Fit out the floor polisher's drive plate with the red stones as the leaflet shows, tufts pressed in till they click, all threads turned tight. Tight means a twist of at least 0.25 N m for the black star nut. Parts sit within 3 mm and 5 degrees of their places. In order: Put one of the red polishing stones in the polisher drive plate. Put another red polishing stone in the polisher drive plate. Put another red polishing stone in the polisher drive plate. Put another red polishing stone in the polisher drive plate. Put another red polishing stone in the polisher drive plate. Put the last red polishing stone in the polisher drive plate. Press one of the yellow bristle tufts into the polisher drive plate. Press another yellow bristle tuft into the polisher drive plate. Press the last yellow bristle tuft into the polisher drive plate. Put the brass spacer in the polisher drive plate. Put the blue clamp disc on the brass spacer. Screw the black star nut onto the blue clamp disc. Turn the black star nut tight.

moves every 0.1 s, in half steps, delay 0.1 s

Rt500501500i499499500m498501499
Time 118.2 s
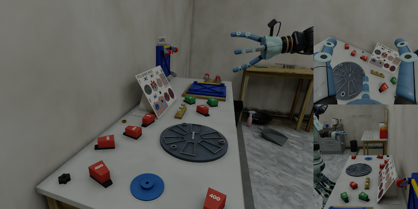C521 R579513432406518529531511594142t500418647i571541647m429541647e669461344

Rt500502500i495497501m495503497
Rt500520506i481489506
Rt500528507i481489505
Rt500528506i481489504m498501499
Rt500525503i481489502
Rt500518500i481489500
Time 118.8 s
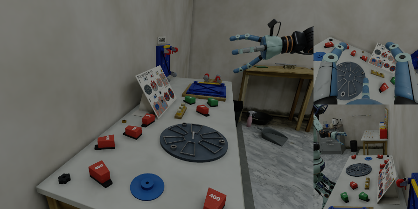C521 R579513432406518529531511594119t500444653i552530652m424544644e669461344

Rt500512499i481489499
Rt500508498i485491498
Rt500507497i489494497
Rt500509496i492496496
Rt500510495i494497496
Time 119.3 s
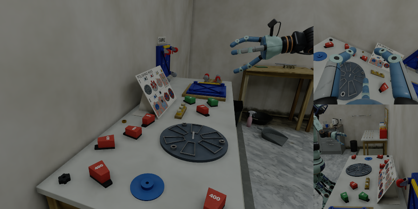C521 R579513432406518529531511594086t500466652i527515651m424544644e669461344

Rt500509496i495497497
hold
R500504500
R500514500e500514500
R500528500e499530498
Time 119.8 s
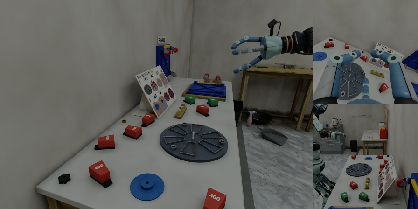C521 R579513432406518529531511594073t500477647i520511647m424544644e669461344

R502540499e497540499
R500548500e497540503
R498552501e496540506
R498548501e495540504
R500544500e496540500
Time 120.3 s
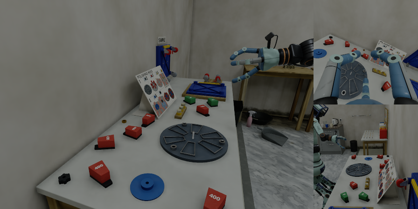C521 R579525432406518529531511594073t500477647i520511647m424544644e668471345

R500542500e496540500
R500540500e495540498
R498540501e495542498
R498542501e492542496
R498542501e493544498
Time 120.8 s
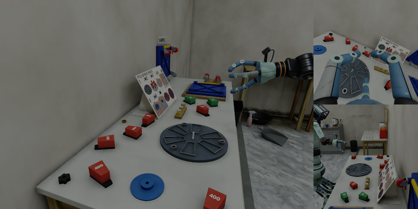C521 R578537432406518529531511594073t500477647i520511647m424544644e666482345

R494546502499500498500e491544499
R491550505e489546504
R491546505499500498500e489546500
R494532502e492540495
hold
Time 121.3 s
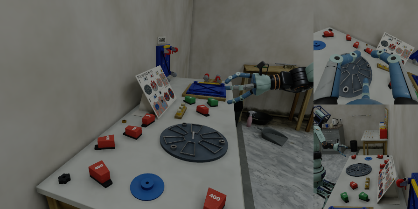C521 R577549433406519529531511594073t500477647i520511647m424544644e664494345

hold
hold
hold
hold
B501501500
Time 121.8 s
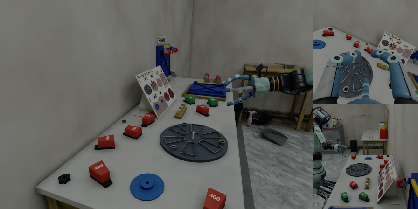C521 R577551433406519529531511594073t500477647i520511647m424544644e663496344

B507505503
B517513508
B528521512
B535526515
B536528516
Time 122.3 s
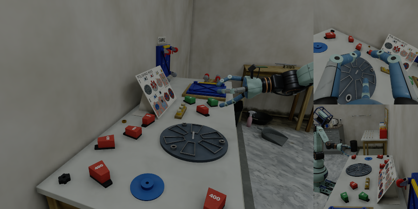C521 R564551428405519526529511595073t500477647i520511647m424544644e655496342

B532525514
R502500499 B523517509
B511508505
hold
hold
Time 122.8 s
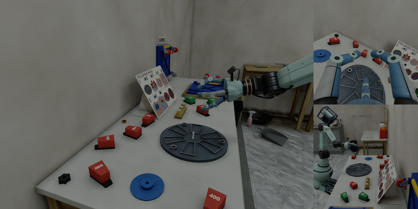C521 R545551420405519523525511596073t500477647i520511647m424544644e638497337

hold
hold
hold
hold
R493502509503500497500
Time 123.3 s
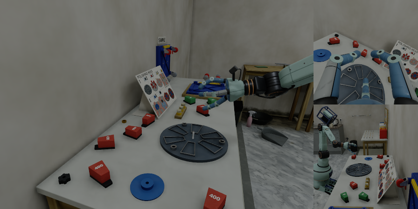C521 R547551420405519523525511596073t500477647i520511647m424544644e639496337

R480506520508500493500
R463514537515498484500
R447518552523498476500
R433524567530496472500
R423526575532494467500
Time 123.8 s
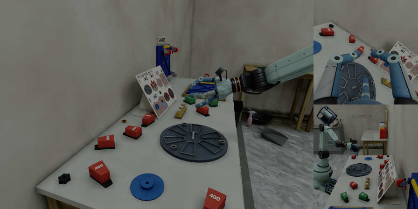C521 R537554429408529525524494597073t500477647i520511647m424544644e635497345

R420526579530494465500
R423524580531492467500
R421526580530490465500
R420526579528488466500
R422526578526486467500
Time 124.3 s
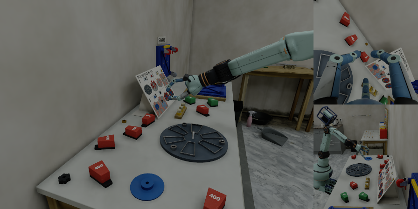C521 R516562451418550528509462592073t500477647i520511647m424544644e620502366

R426526576524486468500
R432526570521486471500
R437528562518486474500
R445532554515488477500
R452538550512490481500
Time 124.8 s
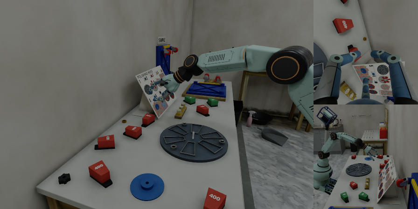C521 R497570469430566529483445582073t500477647i520511647m424544644e601519387

R458558543511490483500
R463580539510490486500
R468594533508490488500
R473594525507492489500
R481572518504496494500
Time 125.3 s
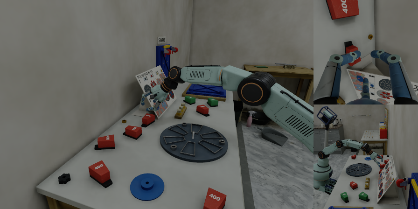C521 R487590480438573529466443575073t500477647i520511647m424544644e589542400

R489546510503498497500
R496520506
R498506501
hold
hold
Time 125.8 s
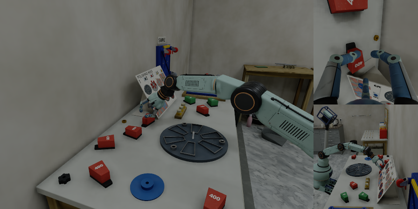C521 R485599482440574529464442573073t500477647i520511647m424544644e585551404

hold
R500506500
R498514501
R498528501
R500538500
R500540500
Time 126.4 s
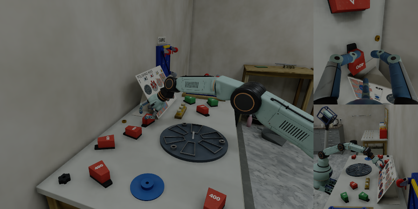C521 R484602482440574529464442573073t500477647i520511647m424544644e585551404

R500540500
R500532500
R502520499
R502508499
R500502500
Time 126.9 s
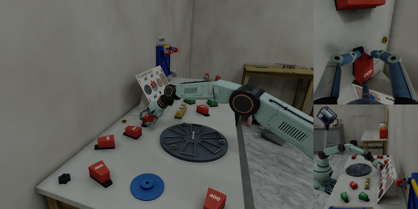C521 R485611482440574529464442573073t500477647i520511647m424544644e584553404

hold
hold
Rt500507500i494496500m507496503
Rm509495504
Ri495497500m511494504
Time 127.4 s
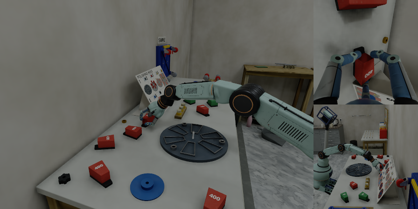C521 R485611482440574529464442573066t500481647i517510647m427542645e584553404

Rm512494504
Rt500502499m514492504
Rt500504498i497500499m517490504
Rt500505498i496500499m517490505
Rt500506497i494500498m517490504
Rt500507497i493500498m517489504
Rt500509496i491500497
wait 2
R502488499
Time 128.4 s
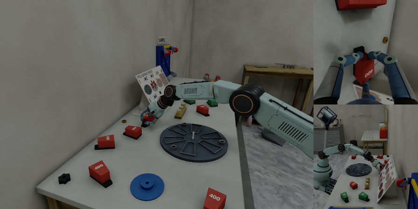C521 R485611482440574529464442573057t500484647i514508647m433539647e584553404

R508472497
R519442493
R533420486
R552424474502498499500
R565440463500496500500
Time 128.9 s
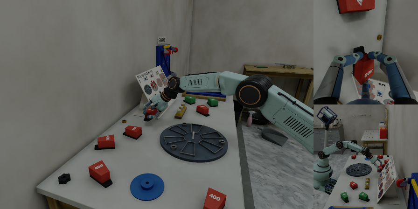C521 R490599480440574529464442573056t500484647i513507647m432538647e587544401

R577462454499496498500
R583482448499496498500
R588494444499496498500
R596498441499494498500
R601498444499494498500
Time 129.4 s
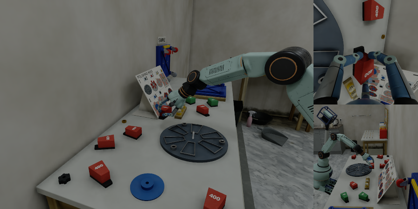C521 R512592466438574527461442572056t500484647i513507647m432538647e602520388

R603500449499494498500
R605504461
R606510476499496498500
R598530489499494498500
R587546500
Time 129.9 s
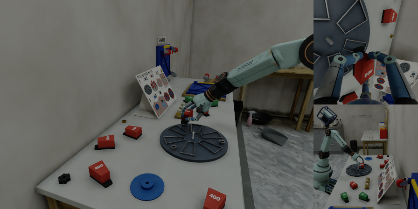C521 R540594456437574525458442570056t500484647i513507647m432538647e616506375

R564546506
R538532505500498500500
R518518504
hold
R500498500501500497500
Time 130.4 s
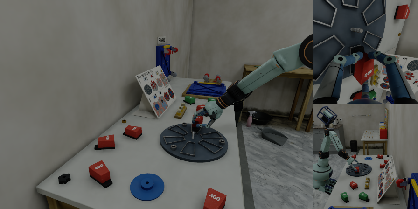C521 R552603457437574523457442569056t500484647i513507647m432538647e618506377

hold
hold
hold
R501500502
R501504504
R504508505501498502500
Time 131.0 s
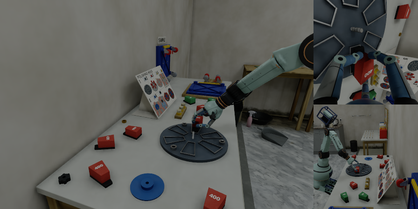C521 R552603457437575523456442569056t500484647i513507647m432538647e618506377

R504510505501496502500
R501510504
R500510500
R499510498
R499510498
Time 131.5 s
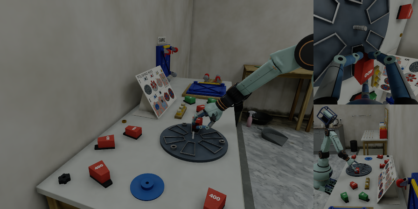C521 R553606458436574522456442568056t500484647i513507647m432538647e617507380

R502510499
R502508499
hold
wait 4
Rt500489499i507504499m493504498
Rt500491497m492505497
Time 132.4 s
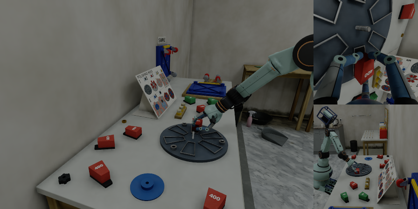C521 R553608458436574522456442568056t500484647i513507647m432538647e617508381

Rt500492497i507504499m491506496
Rt500488499i508505499m492505496
Rt500492502i510506501m497502499
Rt500496502i508505501
Rt500501502i504503501m502499501
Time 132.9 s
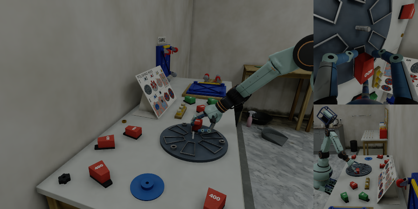C521 R553608458436574522456441568083t500469644i524513645m422545642e617508381

Rt500502502
R498502501t500503502
Rt500504502
Rt500504501
Rt500503499
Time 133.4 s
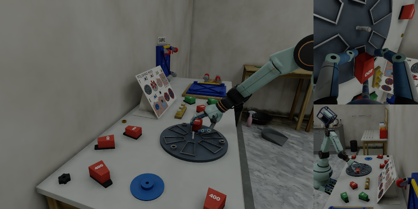C521 R553608458437574522455442568084t500470648i528516646m424543644e617508381

R495502504t500502498
R491492505t500501496
R492480507t500501496
R498458511501504502500t500499497
R505442519501508502500t500498501
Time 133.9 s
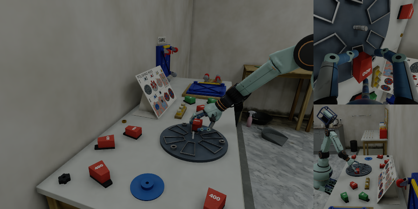C521 R552606459437574522455442568083t500472645i528516646m424543644e617508380

R512446538500512500500t500499502
R520462561499520498500t500500503
R528482581499528498500
R531494595499532498500t500500501
R534500603499534496500
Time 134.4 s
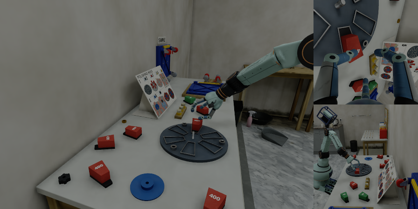C521 R556594472441575531466442574084t500470647i528516646m424544644e619507380

R534500603499534496500
R534500603499534498500
R534500603499534498500
R533500601499534498500
R533502601499534498500
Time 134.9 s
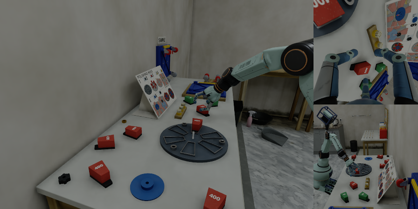C521 R566594500455577545489445583084t500470647i528516646m424544644e618515394

R530510591499532498500
R525520578499526498500
R516526556499518498500
R510526533502512499500
R503516514502506499500
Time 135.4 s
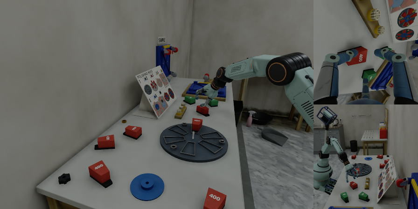C521 R574598523469579553510447584084t500470647i528516646m424544644e616527409

hold
hold
hold
hold
R502506499
R504514499
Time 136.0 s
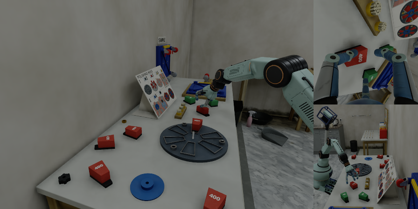C521 R574600525470578555512446584084t500470647i528516646m424544644e616529410

R504528499
R500538500
R500544500
R500540500
R500530500
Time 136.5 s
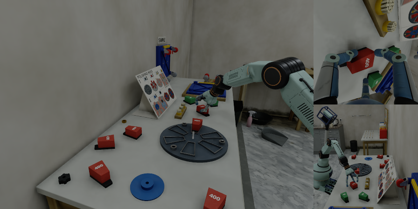C521 R575609525471579554512446584084t500470647i528516646m424544644e615530412

R500520500
hold
hold
R500500500
hold
Rt500510500i492495501m507497503
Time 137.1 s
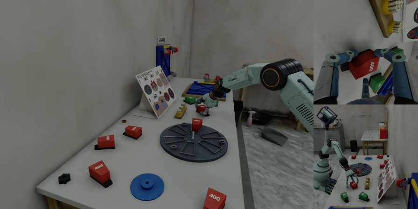C521 R574613525471578555512446584084t500470647i528516646m424544644e615532413

Rt500511500m510495504
Ri492495500m517491506
Rm517490505
Rt500503499m517490504
Rt500504498i497499499m517490502
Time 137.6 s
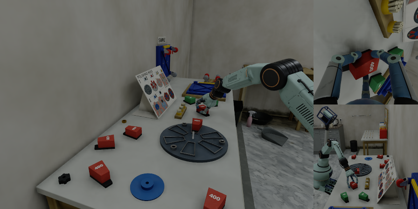C521 R574613525470578555512446584058t500480647i520511647m442534650e615532413

Rt500505498i496499499m514492501
Ri498499500m511493500
Rt500501499i500500501m509495499
Rt500498500i501500500m510494498
Rt500496501i501501500m512493498
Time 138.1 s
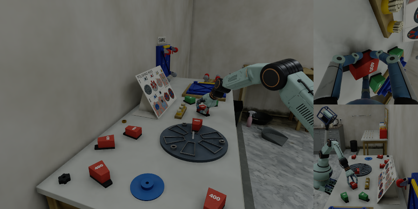C521 R574613525471578555512446584043t500483646i518510647m456525651e615532413

Rt500495502m515492498
Rt500496503i500503500m517491498
Ri498504499m511494498
Rt500502501i496506499m517491497
Rt500507498i493506498
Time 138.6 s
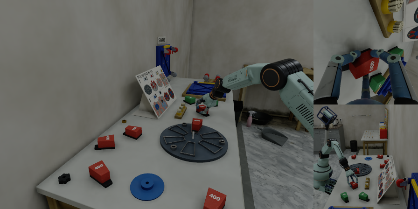C521 R574613525470578554512446584045t500477649i521509647m460523650e615532413

Rt500510496i491507499
Rt500512493i489506498
Rt500513492i487505499
Rt500511492i487502498
hold
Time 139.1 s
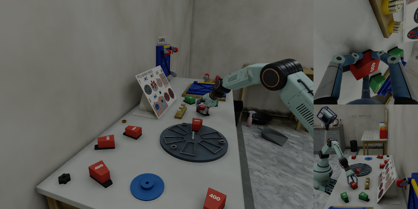C521 R574613525470578555512446584042t500484644i518514647m458525650e615532413

hold
hold
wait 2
R502500499
hold
hold
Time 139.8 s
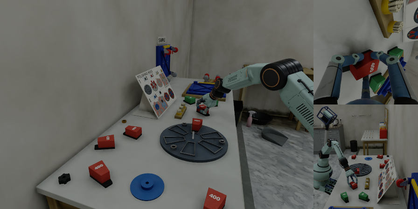C521 R574613525470578555512446583040t500486642i516513648m457525650e615532413

R502498499
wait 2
R499490498
R496480495499498498500
R488460485
R478444474500496500500
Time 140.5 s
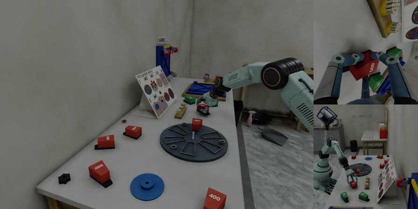C521 R574610524470579554511447584040t500487642i516513648m456524650e615531412

R463432458500494500500
R450432446500492500500
R439444439500490500500
R436464436497490499500
R432480438497490499500
